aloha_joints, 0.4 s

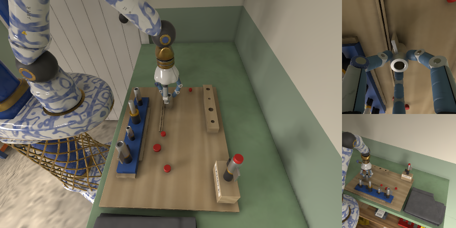R joints 7 26 14 113 -9 43 47, 478 37 919, 0 0 -100, 82 -57 0, 31, tips 0 -22 147, 20 12 147, -22 13 147. Torso joints 536. Base. Camera 532 -466 1402, -6 64 -76, 100 4 -4
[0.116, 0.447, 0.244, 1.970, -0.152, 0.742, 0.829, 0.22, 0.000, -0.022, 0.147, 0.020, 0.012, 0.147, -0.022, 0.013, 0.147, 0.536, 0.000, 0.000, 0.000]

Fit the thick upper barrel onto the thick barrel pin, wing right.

[0.119, 0.437, 0.248, 1.968, -0.150, 0.753, 0.818, 0.09, 0.000, -0.008, 0.141, 0.006, 0.004, 0.139, -0.008, 0.005, 0.140, 0.536, 0.000, 0.000, 0.000]
